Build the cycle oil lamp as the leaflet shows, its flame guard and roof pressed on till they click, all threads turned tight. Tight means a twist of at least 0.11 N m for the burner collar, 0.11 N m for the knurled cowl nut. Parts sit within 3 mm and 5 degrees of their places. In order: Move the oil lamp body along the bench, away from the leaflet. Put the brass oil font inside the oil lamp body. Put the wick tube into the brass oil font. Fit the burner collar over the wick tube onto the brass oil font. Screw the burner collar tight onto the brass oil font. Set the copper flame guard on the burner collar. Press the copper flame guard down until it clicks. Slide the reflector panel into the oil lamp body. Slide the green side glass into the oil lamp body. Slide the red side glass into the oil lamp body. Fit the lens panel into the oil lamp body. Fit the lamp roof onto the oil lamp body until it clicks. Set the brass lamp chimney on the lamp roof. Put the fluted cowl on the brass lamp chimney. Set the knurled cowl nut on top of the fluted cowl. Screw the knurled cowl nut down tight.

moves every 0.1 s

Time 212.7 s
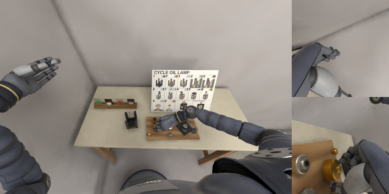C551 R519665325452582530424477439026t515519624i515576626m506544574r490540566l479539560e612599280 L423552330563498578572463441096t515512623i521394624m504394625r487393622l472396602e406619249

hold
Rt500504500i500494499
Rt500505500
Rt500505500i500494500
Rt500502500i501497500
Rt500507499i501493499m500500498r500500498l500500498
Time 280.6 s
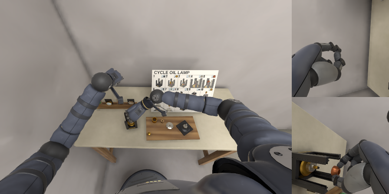C551 R476648333450577539442504418007t515532624i515564625m507544567r490542559l479541554e585595310 L451610365447575540440500420000t532422595i528391621m505460564r490462559l478463555e416609273

R501523499502501499500
R500520500
R500513500
R500506500
hold
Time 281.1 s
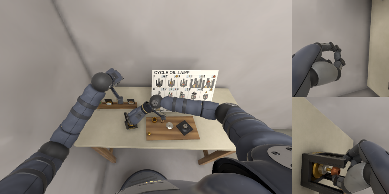C551 R476656333451577541442505419007t515532624i515564625m507544567r490542559l479541554e584599308 L451610365447575540440500420000t532422595i528391621m505460564r490462559l478463555e417609273

hold
R501503500
R501506500
R501507499500499500500
R500508499
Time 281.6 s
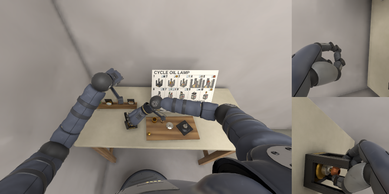C551 R477659333451577540442505419007t515532624i515564625m507544567r490542559l479541554e583599308 L451610365447575540440500420000t532422595i528391621m505460564r490462559l478463555e417609273

R500508500
R500507500
hold
Ri501495499m500500501r500500501
R501501500t500505499i501494499
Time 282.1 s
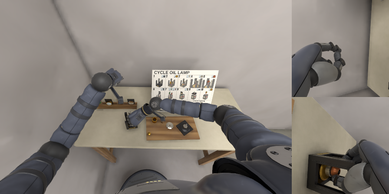C551 R477661333451577540442506419007t515532624i515563625m507544567r490542560l479541554e583601307 L451610365447575540440500420000t532422595i528391621m505460564r490462559l478463555e417609273

Rt500506499i501493499m500501500r500500499l500500499
Rt500505499i501495499m500500499
Rt500502499i500499499m500500499r500500499l500500499
Rt500499500i500501500m500499500r500500501l500500501
Rt501498500i500502500m500500501
